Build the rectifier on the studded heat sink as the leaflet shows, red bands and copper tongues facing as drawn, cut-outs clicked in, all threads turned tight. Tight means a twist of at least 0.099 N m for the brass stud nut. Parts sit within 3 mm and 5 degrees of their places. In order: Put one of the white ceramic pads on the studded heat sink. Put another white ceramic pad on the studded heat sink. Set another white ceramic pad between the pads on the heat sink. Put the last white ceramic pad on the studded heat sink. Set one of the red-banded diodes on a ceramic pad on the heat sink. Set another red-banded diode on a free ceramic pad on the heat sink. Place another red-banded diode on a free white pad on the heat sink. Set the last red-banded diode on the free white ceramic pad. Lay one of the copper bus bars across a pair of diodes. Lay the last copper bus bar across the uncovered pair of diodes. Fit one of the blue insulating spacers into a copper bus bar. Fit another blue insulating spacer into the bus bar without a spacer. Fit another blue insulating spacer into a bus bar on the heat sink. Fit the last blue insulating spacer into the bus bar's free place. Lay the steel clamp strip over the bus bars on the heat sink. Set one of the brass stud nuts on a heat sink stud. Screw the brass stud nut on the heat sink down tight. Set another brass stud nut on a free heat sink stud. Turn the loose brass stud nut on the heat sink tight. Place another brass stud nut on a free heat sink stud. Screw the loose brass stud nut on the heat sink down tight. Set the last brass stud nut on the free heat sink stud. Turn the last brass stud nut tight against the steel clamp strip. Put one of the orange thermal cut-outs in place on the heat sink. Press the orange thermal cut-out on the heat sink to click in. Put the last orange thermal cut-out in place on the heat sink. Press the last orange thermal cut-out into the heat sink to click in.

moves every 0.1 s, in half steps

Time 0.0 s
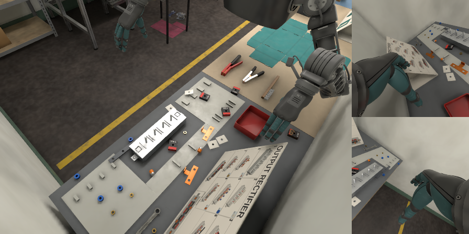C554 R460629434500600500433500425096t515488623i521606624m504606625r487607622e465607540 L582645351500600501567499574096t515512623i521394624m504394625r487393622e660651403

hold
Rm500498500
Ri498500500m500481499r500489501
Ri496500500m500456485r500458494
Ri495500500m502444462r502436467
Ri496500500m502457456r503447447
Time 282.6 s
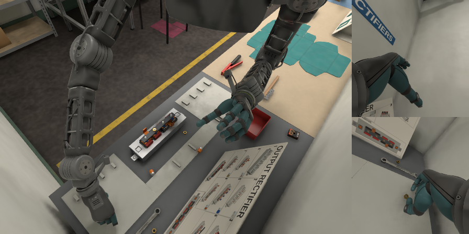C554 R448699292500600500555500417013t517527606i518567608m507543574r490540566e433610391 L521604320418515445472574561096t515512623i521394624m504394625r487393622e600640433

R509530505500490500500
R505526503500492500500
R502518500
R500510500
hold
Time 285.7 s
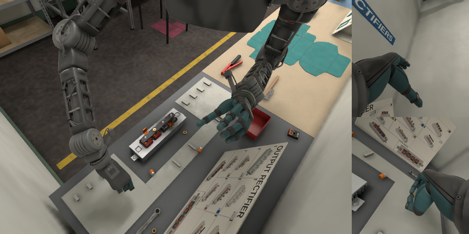C554 R458692318500600500578500438002t517534606i519557608m507544567r490541559e413608409 L521604320418515445473574561096t515512623i521394624m504394625r487393622e600640433

R541458606500460500500t501504498m500501498r500501498
R541460608500458500500t500504498m500500497
R541462608502460500500m500500497r500501498
R540464601502466498500m500501498
R536468589502472498500e476476535
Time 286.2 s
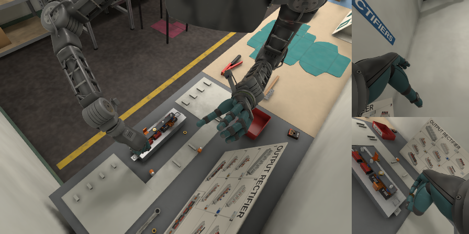C554 R469681346500600499595500468002t518534606i518557608m507544564r490543557e403602424 L521604320418515445473574561096t515512623i521394624m504394625r487393622e600640433

R528482568502478500500
R518494546500486500500
R510506525500492500500t500503498
R504514509t500502499i501497498m500499501r500500501
R502514502502498500500m500499502r500499502
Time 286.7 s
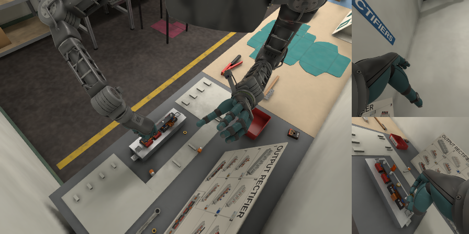C554 R473680358500600500598500480003t518534606i518557608m507545563r490543557e401600428 L521604320418515445472574561096t515512623i521394624m504394625r487393622e600640433

R500512498t499501499m500499503r500499503
R498508498m500500503
hold
hold
hold
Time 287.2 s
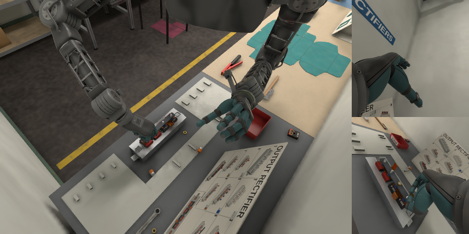C554 R473682358500600500598500480002t517534606i519557608m507544567r490542559e401601427 L521604320418515445472574561096t515512623i521394624m504394625r487393622e600640433

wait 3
R502504502
R503508506t500502499
R503510504i500496498
R500510502
R500510500m500500499
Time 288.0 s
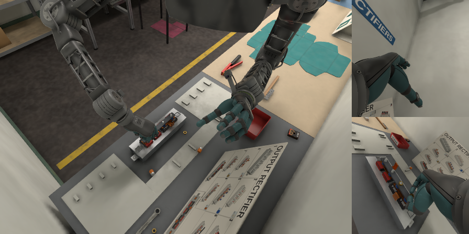C554 R474683358500600500598500480002t517534606i518557608m507544567r490542559e401602428 L521604320418515445472574561096t515512623i521394624m504394625r487393622e600640433

R500508500r500500499
Rt500503498
R502504500i501496498m500500499
Rt500504498i501495498m500500498r500500499
Rr500501498
Rm500500498
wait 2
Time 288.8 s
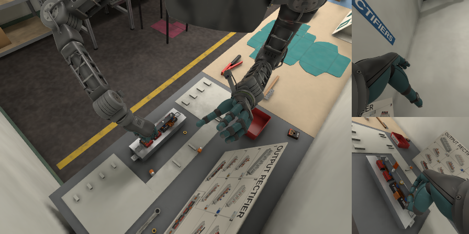C554 R474684358500600500598500480002t518533607i519557608m507544564r490543557e402602428 L521604320418515445472574561096t515512623i521394624m504394625r487393622e600640433

R502500500
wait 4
R500500500
hold
hold
Rt500503498i500497498r500500499
Rt500501499i500499499r500500499
Rt500499500i500501500r500500501
Rt500496500i500503500r500500501
Rt500495501i500504500
Rt500497500i500505500m500500501
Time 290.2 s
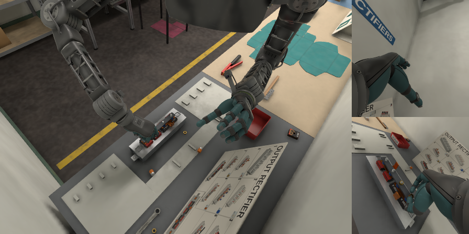C554 R474684358500600500598500480008t517529607i518560608m507544564r490543557e402602428 L521604320418515445472574561096t515512623i521394624m504394625r487393622e600640433

Rt500501500m500499505r500498504
Ri499502500m500500506r500498506
R500502502m499500506r500498507
R500506512m499500506r500499505
R497508519
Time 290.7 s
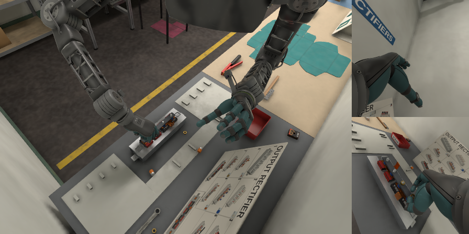C554 R474685360500600501598500480007t518531607i518563608m506544572r490540565e401602428 L521604320418515445472574561096t515512623i521394624m504394625r487393622e600640433

R483506507r500500502
R474502488m500500502
R481500471r500500501
R497500462498500500500i500498499
R512498463498500500500
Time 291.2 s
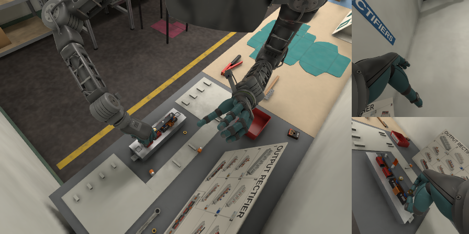C554 R471686355500600500598500480008t518531607i517564608m506543574r490540566e402603427 L521604320418515445473574561096t515512623i521394624m504394625r487393622e600640433

R525498483i501496499
R531500513i500499500
R522502531
R501502538
R489502539t504502499
